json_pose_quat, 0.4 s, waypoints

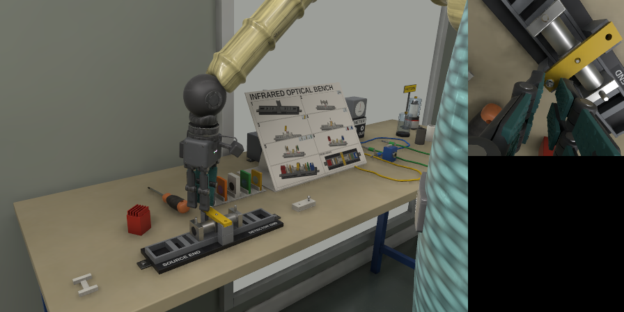R 616 -339 81, 7 0 -100, -10 99 -1, 16. Camera 213 299 433, 43 -85 -32, -89 -45 0
{"arm": {"position": [0.616, -0.339, 0.081], "rotation": [0.034, -0.050, 0.998, -0.003], "gripper": 0.016}}

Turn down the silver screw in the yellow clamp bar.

{"arm": {"position": [0.614, -0.332, 0.078], "rotation": [0.032, -0.289, 0.957, 0.008]}}
